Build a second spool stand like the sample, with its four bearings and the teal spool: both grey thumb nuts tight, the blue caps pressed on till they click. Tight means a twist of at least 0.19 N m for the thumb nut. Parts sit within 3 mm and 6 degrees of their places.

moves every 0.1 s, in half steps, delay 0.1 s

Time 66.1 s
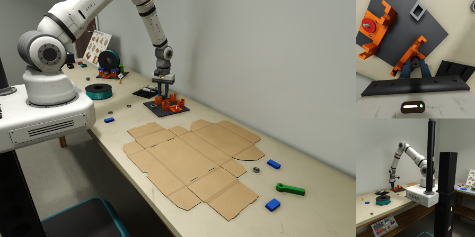C527 R486607527500600500405500531023e449471489

R502498499500528500500
hold
hold
R500498500500498500510
R500498500500498500509
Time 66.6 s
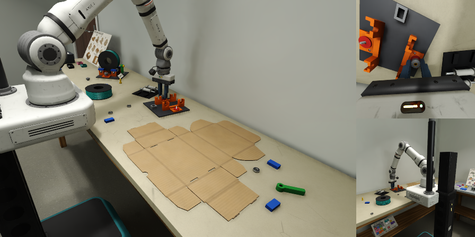C527 R486607527500600500413500550023e449471489

hold
R500498500500500500500
R500500500500494500500
R500500500500458500500
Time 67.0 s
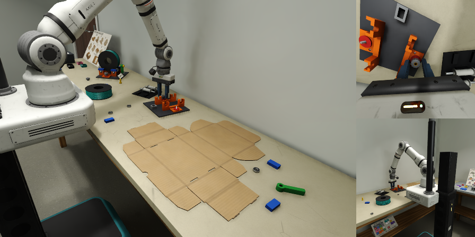C527 R486606527500600500413500548032e449471489

R500500500500418500500
R500498500500396500500
R500498500500390500500
R500500500500390500500
